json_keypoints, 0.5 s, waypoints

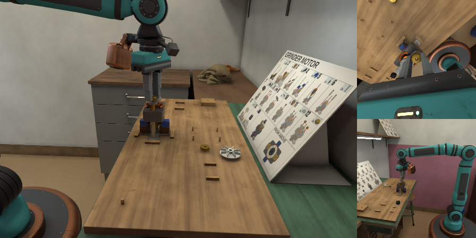R 576 142 159, 0 0 -100, -35 -94 0, 24. Camera 807 -484 357, -22 90 -38, 97 25 2
{"arm": {"points": [575.4, 141.8, 278.9, 583.2, 162.3, 158.9, 567.9, 121.5, 158.8]}}

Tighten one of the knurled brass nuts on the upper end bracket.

{"arm": {"points": [576.0, 141.9, 278.6, 591.7, 142.3, 158.6, 559.8, 140.8, 158.7]}}
